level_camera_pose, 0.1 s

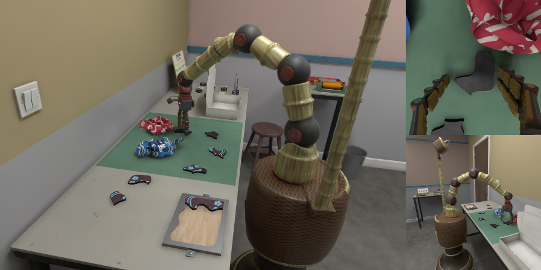R -71 630 1379, 0 100 0, -29 0 96, 94. Base. Camera 653, 2 43 90, 100 -5 0
R482658595500600500471500596094 B500500500

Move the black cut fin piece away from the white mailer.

R482658595500600500471500596077
